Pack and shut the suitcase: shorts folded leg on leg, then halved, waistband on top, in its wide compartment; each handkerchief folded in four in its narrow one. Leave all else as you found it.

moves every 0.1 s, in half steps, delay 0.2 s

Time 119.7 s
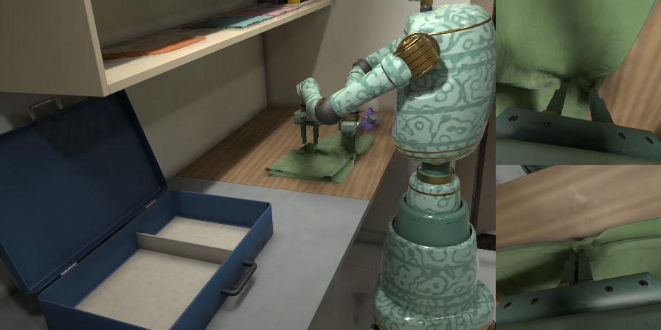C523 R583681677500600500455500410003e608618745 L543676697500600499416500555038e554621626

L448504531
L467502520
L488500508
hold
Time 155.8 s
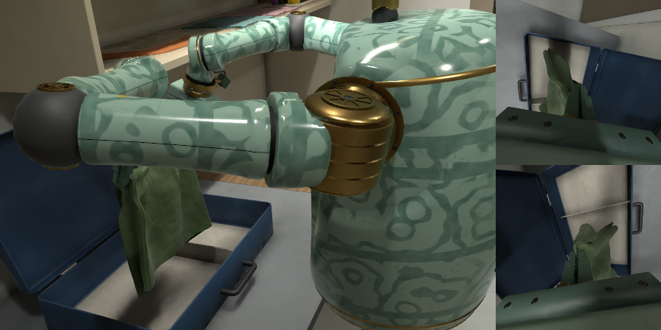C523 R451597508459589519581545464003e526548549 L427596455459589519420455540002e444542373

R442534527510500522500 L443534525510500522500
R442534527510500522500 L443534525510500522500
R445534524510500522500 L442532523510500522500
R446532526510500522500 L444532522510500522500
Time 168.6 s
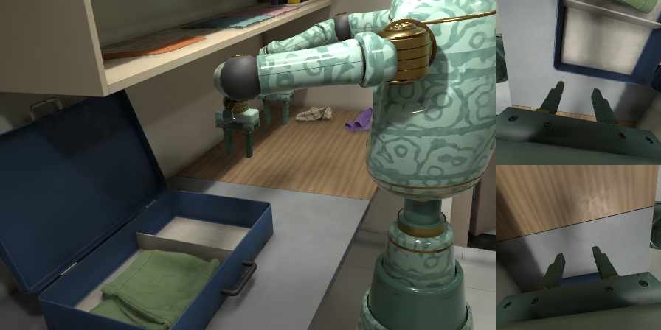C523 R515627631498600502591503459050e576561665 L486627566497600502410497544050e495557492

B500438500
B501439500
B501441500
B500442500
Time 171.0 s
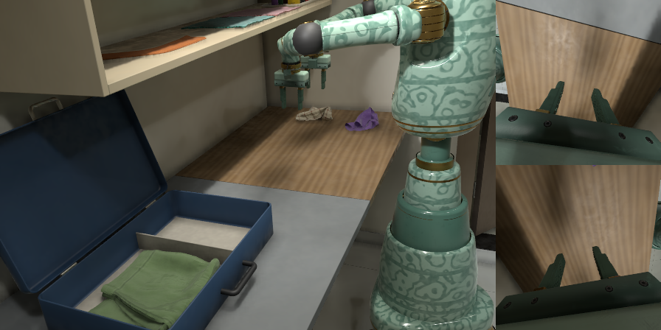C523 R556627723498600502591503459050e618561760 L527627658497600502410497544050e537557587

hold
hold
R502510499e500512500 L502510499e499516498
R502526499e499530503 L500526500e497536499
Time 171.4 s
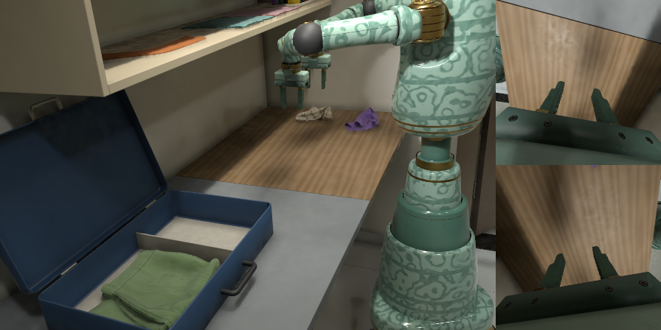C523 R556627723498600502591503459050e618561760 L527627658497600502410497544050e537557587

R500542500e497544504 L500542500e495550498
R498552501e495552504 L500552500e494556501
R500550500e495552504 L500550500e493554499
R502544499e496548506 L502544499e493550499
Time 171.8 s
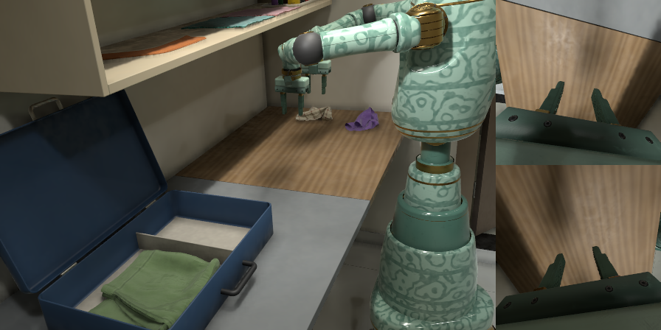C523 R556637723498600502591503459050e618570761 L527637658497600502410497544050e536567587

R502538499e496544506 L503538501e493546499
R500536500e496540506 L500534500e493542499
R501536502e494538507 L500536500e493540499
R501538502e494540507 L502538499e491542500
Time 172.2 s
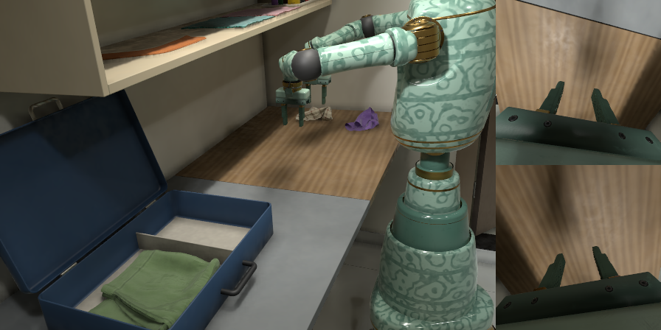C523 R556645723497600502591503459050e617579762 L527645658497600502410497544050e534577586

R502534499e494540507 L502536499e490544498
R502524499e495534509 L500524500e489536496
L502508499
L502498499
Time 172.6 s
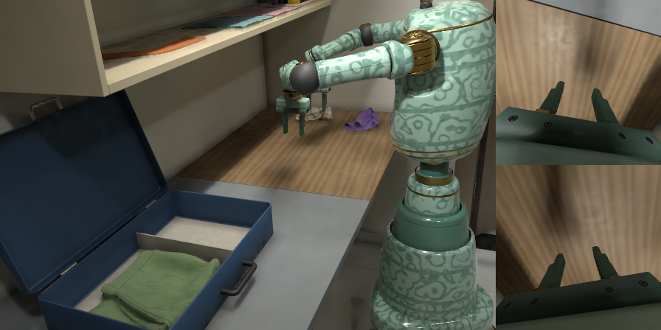C523 R556652723498600502591503459050e616588764 L527652658497600502410497544050e532586586

hold
hold
hold
R525504524500506500478
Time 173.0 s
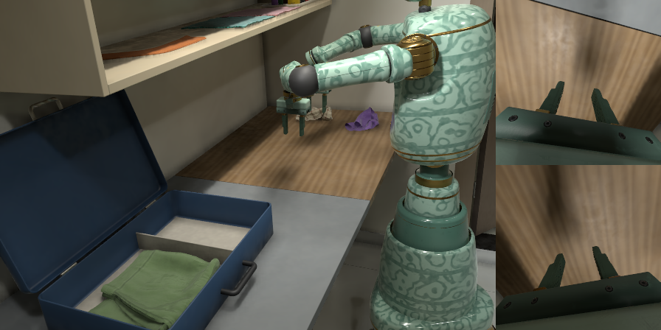C523 R556652723497600502591503459050e616588764 L527652658497600502410497544050e532586586

R552508548499514498500
R564510560499518498500
R564512560499518498500
R563512559499516498500
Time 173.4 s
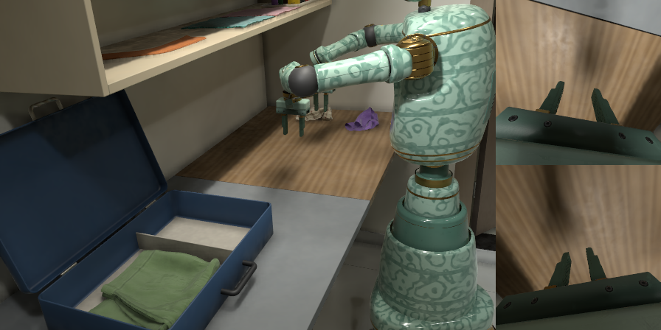C523 R565654731498600502587503451028e626588770 L527652658497600502410497544050e532586586

R561512559499516498500
R561510559499516498500
R564510560499516498500
R563512559499516498500
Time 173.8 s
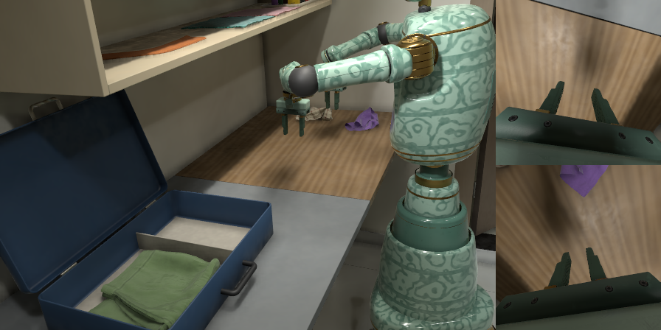C523 R578656744499600501581501441028e642588776 L527652658497600502410497544050e532586586

R561512559499516498500
R561510559499518498500
R557510555499516498500
R536506534500510500500
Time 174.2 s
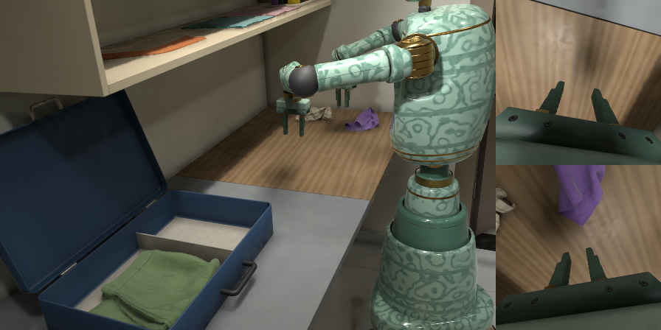C523 R592659756500600500573500431028e659586778 L527652658497600502410497544050e532586586

hold
hold
hold
R504526498500498500500
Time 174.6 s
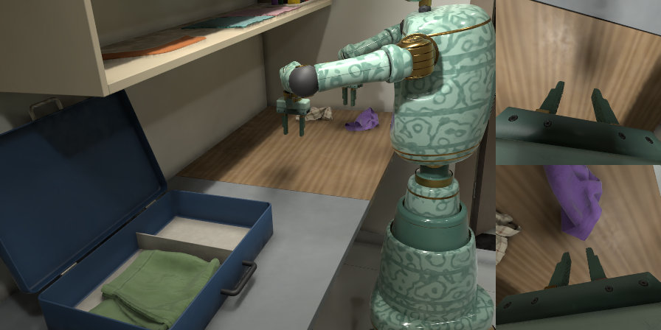C523 R596660761500600500570500428028e664586778 L527652658497600502410497544050e532586586

R507554497500494500500
R511566495500492500500
R512564497500494500500
R511562495500494500500
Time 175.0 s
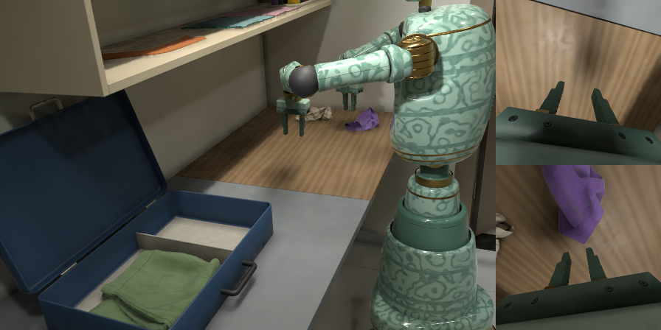C523 R597669760500600500572500431028e663589777 L527652658497600502410497544050e532586586

R509560496500494500500
R505550497
R502536499
R502528499501500502500
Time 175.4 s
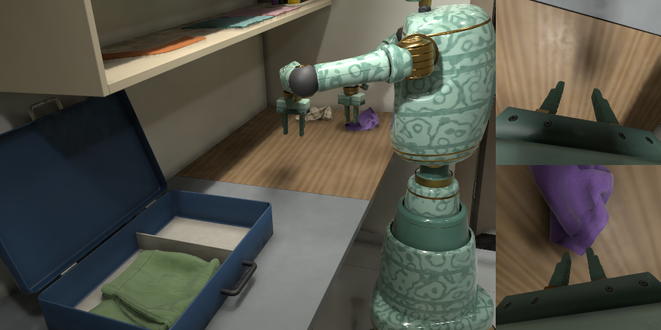C523 R599682759501600499575499433028e661594776 L527652658497600502410497544050e532586586

R502524499
R502514499
R500504500
hold
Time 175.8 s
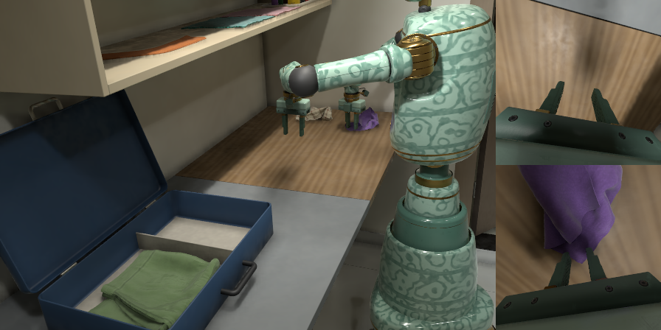C523 R599687759500600500575500433028e660596776 L527652658497600502410497544050e532586586

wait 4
R503498501
hold
R500500500
hold
hold
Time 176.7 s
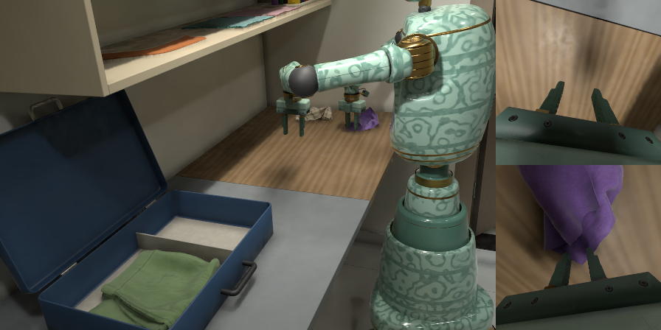C523 R599687759500600500575500433028e660596776 L527652658497600502410497544050e532586586

hold
R502500499
R502502499
hold
R500502500
R500502500
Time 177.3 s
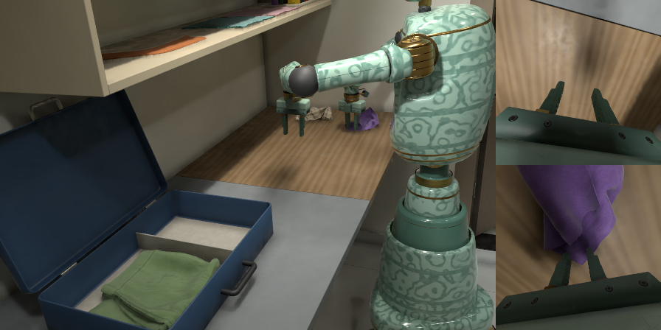C523 R599687759500600500575500433028e660596776 L527652658497600502410497544050e532586586

R500502500
R500502500
R500502500500500500471
hold
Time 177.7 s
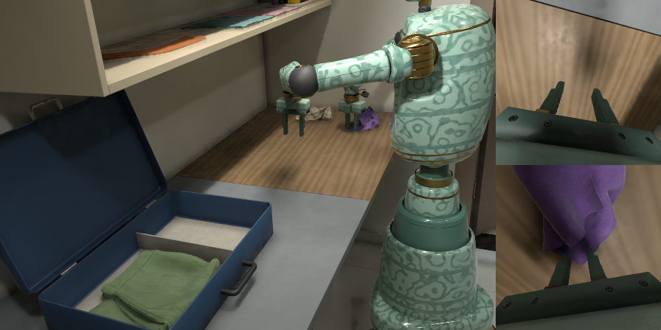C523 R599688760500600500575500433028e660597776 L527652658497600502410497544050e532586586

hold
hold
R502500499
hold
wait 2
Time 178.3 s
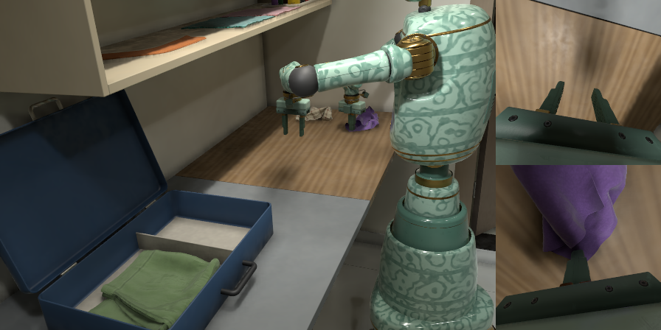C523 R599688759500600500575500433000e660597776 L527652658497600502410497544050e532586586

R500498500500500500528
hold
hold
hold
hold
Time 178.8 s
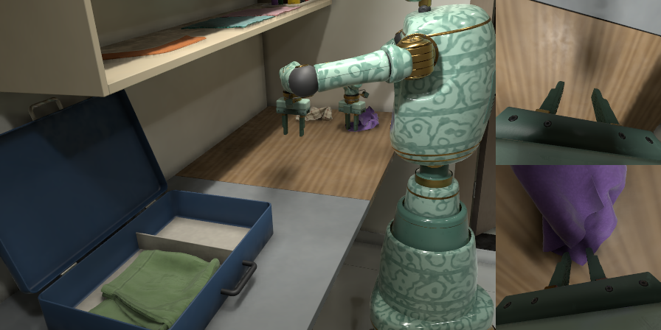C523 R599688760500600500575500433028e660597776 L527652658497600502410497544050e532586586

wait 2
R500502500
hold
R502502499
R502502499
R500504500
hold
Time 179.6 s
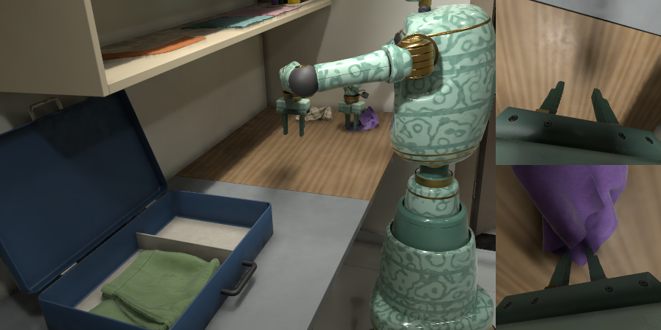C523 R599689760500600500575500433028e660597776 L527652658497600502410497544050e532586586

hold
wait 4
R502502499500500500490
R502502499500500500490
R500502500500500500490
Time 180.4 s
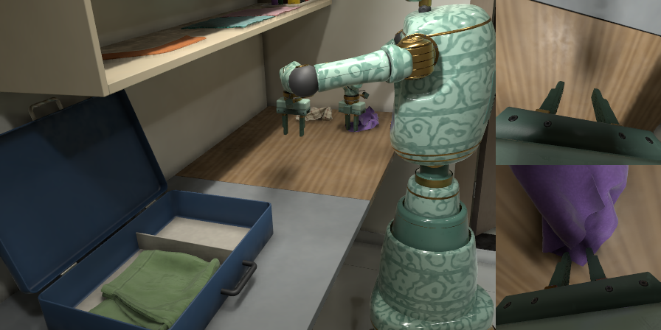C523 R599689760500600500575500433026e660597776 L527652658497600502410497544050e532586586

R500502500500500500491
R502502499500500500492
R502502499500500500495
hold
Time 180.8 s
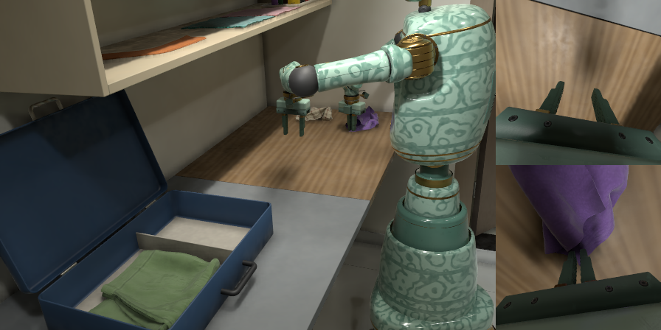C523 R599689760500600500575500433008e660597776 L527652658497600502410497544050e532586586

hold
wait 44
R496480491 L505496497507500497500
R491456482499500498500 L512492497514500493500
R490444478 L516492492518500491500
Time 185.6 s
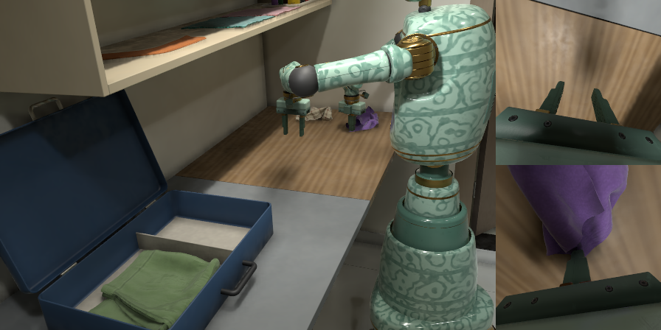C523 R598686758500600500575500433000e660597776 L528652658499600505410497544050e532586584

R491442476 L516492492518500491500
R485434467500498500500 L515492495518500491500
R478424457500496500500 L514490498518498491500
R477420451499494498500 L515492495517498490500
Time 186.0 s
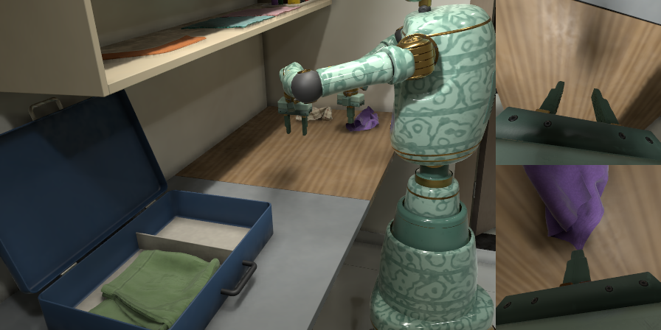C523 R595673752500600500575500434000e660593777 L531650657505598518410497543050e534588576

R477420451499494498500 L514490493518500491500
R478418453500496500500 L514490493518500491500
R478418453500496500500 L515490495518500491500
R478420453499494498500 L515490495518500491500
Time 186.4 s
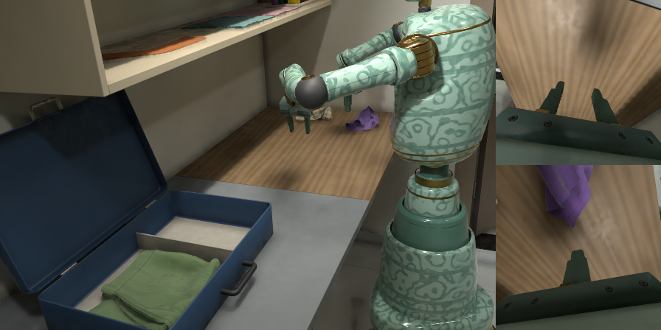C523 R590655742500600500577500437000e654588777 L534648655511594531409497542050e536591568

R475420452497494499500 L515490495518500491500
R476420449495494503500 L515490495517500490500
R476418449491494504500 L514490493517500490500
R477418451489494505500 L515490495518500491500
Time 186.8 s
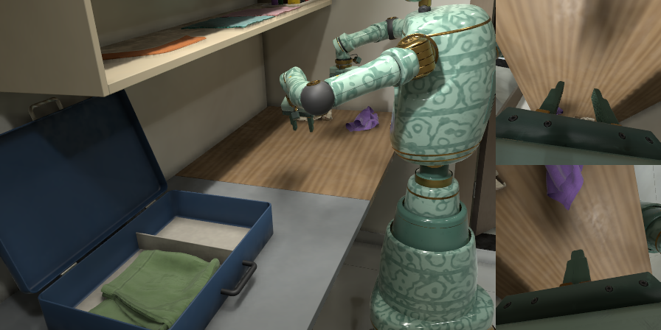C523 R586640733499600499580500440000e645582777 L536646654517589541409498542050e539593560

R475418452490494507500 L515490495518498491500
R474420450490492507500 L514490493518498491500
R476418449490492507500 L514490493518500491500
R476418449489494505500 L515488495518500491500
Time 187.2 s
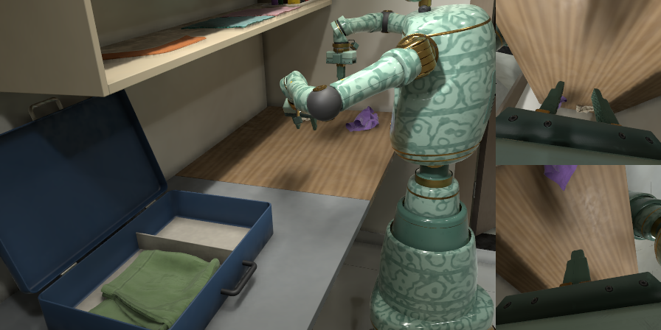C523 R580622723495600492583500444000e638574775 L539645653522582553409498541050e543595554

R477418451489494505500 L514488493518500491500
R478416457488492508500 L514488493518500491500
R481416465486490509500 L514488493518500491500
R485414469486490507500 L515488495518500491500
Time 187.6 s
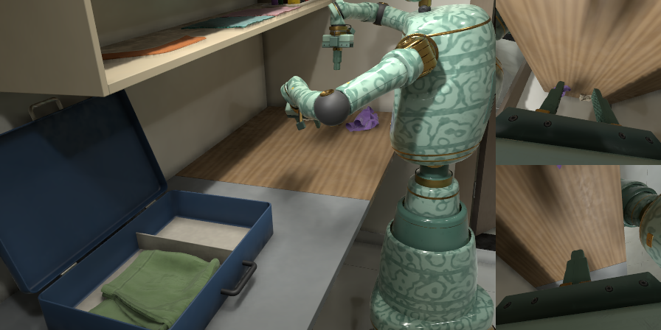C523 R574602712490598483586500449000e631565772 L543642652528571564409499541050e547596548

R484414470486490507500 L515488495518500491500
R484414470486492507500 L513488494517498490500
R484420472486492509500 L512490492517498490500
R491450482492494506500 L509494496511500495500
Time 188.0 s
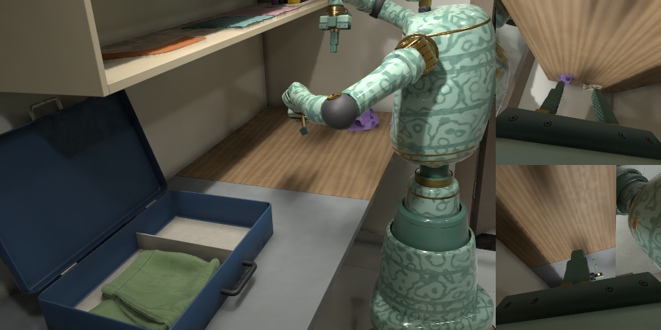C523 R571584705487595472589499455000e628557769 L545639650532560573408500540050e551598543

R498482492496498502500
hold
hold
hold
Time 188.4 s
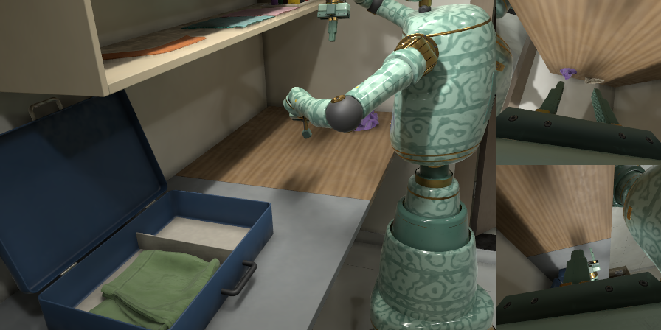C523 R570580704486594469590499457000e627555767 L546639650533557575408500540050e552598541

hold
R505532524505506497540
R511566546511510495540 L500498500
R515580555512512492540
R515578555512514492512
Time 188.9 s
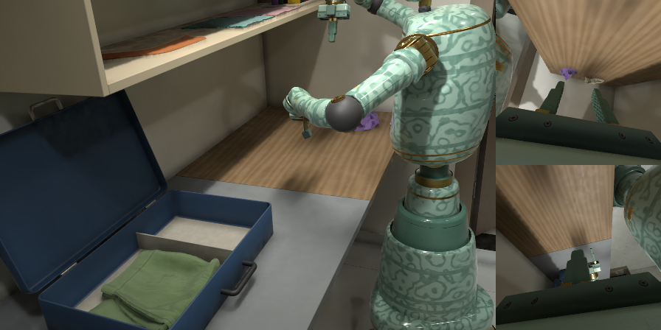C523 R571584707486595472589499454018e629558769 L546639650533557575408500540050e552598541

R512578554513514494500
R512578554513512494500
R515578555512512492500
R515578555514514491500
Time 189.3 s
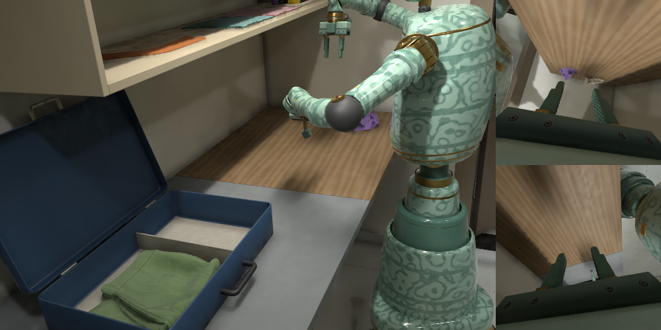C523 R573601719489598481584499446045e636566774 L546639650533557575408500540050e552598541

R514576553514514493500
R514576553513512494500
R519570553508512494500
R523562553505512496500
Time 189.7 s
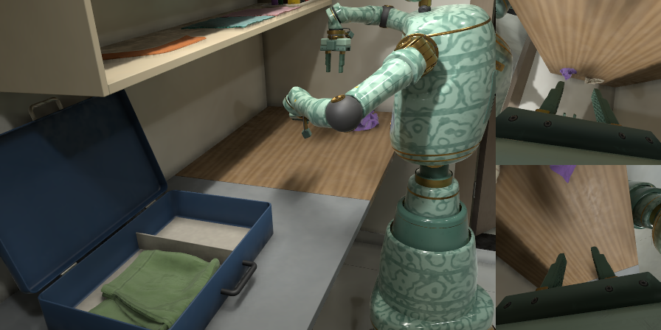C523 R576618730493599491578500438045e641573776 L546639650533557575408500540050e552598541

R528560553505512497500
R528558553505512497500
R527558552503512496500
R528558553503510496500
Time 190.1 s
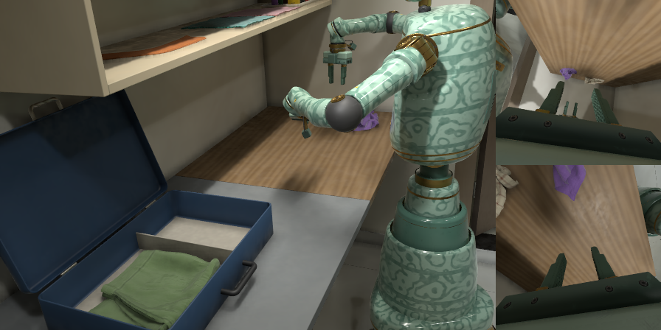C523 R582634743496600496572500430045e650579778 L546639650533557575408500540050e552598541

R528560553505510497500
R526560554505512497500
R527558552503512496500
R526554550503510496500
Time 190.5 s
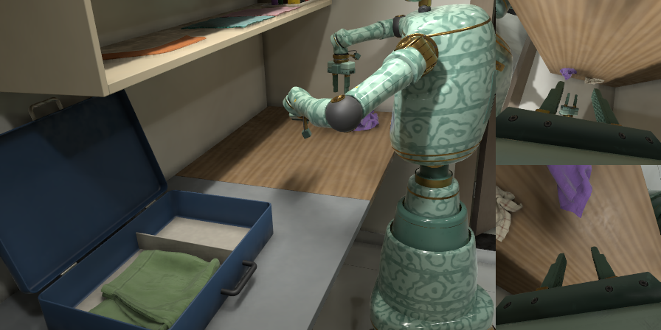C523 R587645753498600498567500425045e658584778 L546639650533558575408500540050e552598541

R517534532504506498500
hold
hold
hold
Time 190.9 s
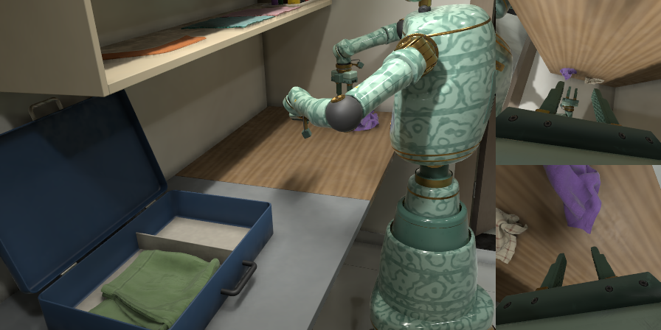C523 R592655762500600500562500422045e661586778 L546639650533558575408500540050e552598541

R510534498500494500492
R522570494500488500500
R529584491500484500500
R529582491501484502500
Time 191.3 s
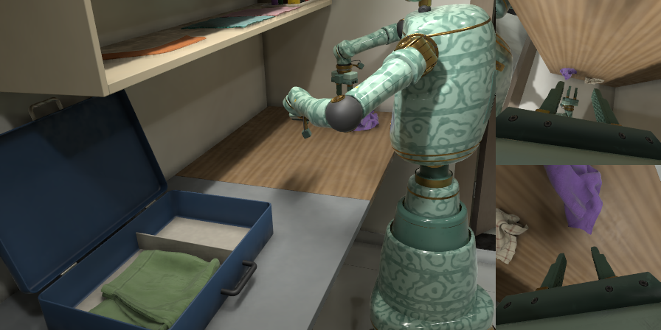C523 R593660761500600500564500423037e662588777 L546639650533557575408500540050e552598541

R530582493501484502500e503520496
R528578493500486500500
R515558495500492500500
R505538497
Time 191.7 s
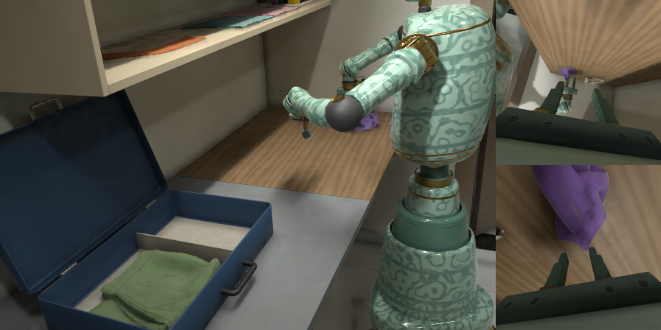C523 R599678759500600500573500432037e662593777 L546639650533558575408500540050e552598541

R502528499
R503524501
R500516500
hold
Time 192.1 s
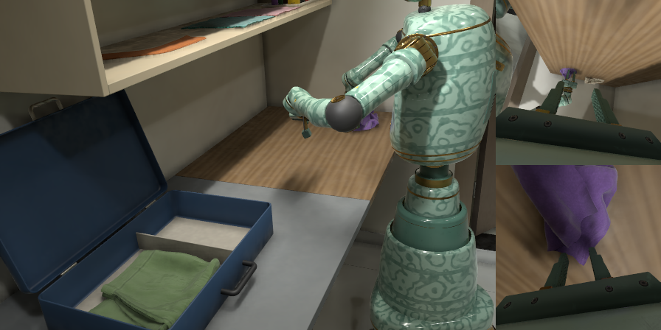C523 R600687759500600500574500433037e661596776 L546639650533558575408500540050e552598541

hold
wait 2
R500500500
R502502499
R502502499
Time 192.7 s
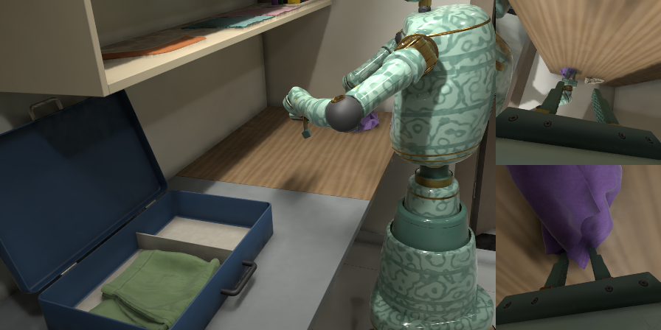C523 R600688759500600500574500433037e661596776 L546639650533558575408500540050e552598541

R500502500
R500502500
R500502500
R500502500
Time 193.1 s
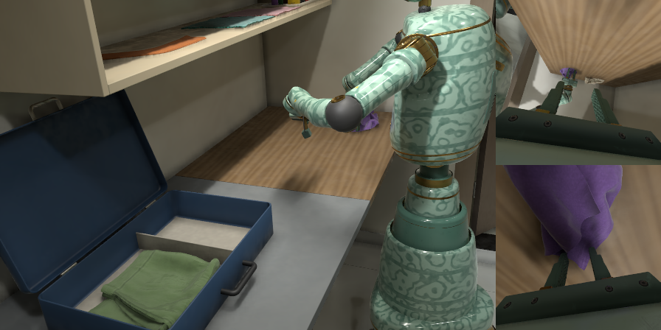C523 R600689759500600500574500433037e660597776 L546639650533558575408500540050e552598541

hold
hold
hold
R502502499500500500490
R502502499500500500490
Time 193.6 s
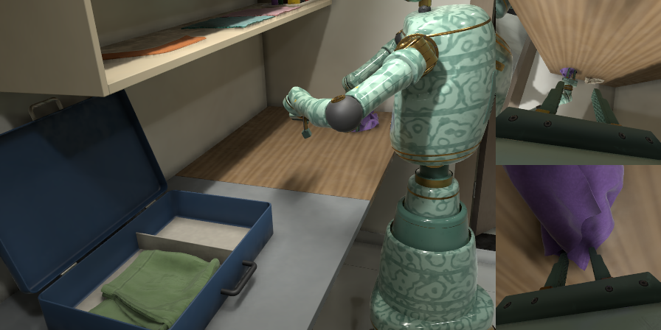C523 R600689759500600500574500433037e660597776 L546639650533557575408500540050e552598541

R502500499500500500490
R502502499500500500490
R500502500500500500494
hold
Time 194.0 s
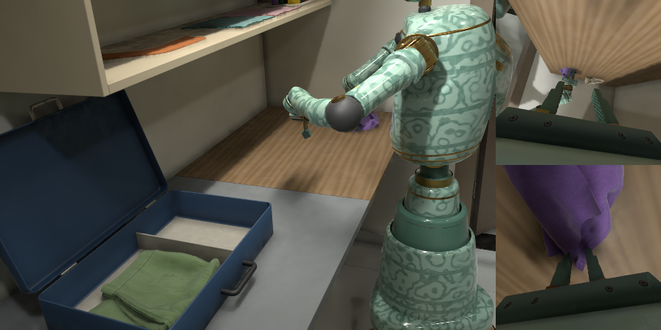C523 R600689759500600500574500433018e660597776 L546639650533557575408500540050e552598541

hold
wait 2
R502500499
R502500499500500500494
R500500500500500500494
